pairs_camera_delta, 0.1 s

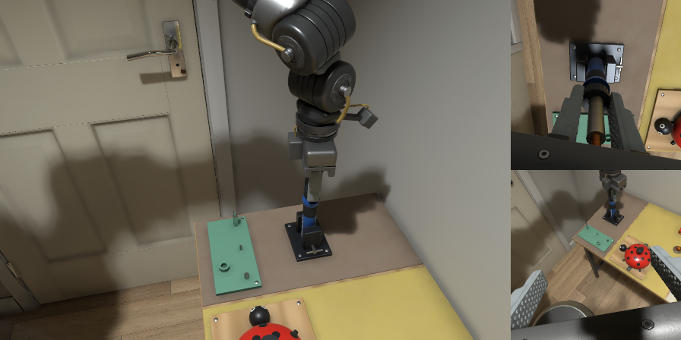R -251 -23 174, 46 8 88, 84 27 -47, 110. L 102 32 661, 3 77 64, 1 64 -77, 27. Camera 586, -3 -77 -64

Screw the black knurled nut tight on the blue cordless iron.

R: position x=+0 y=+1 z=+0 | L: position x=+0 y=+1 z=-1 rotation rx=+0.9 ry=+21.9 rz=+18.2 grip=-26
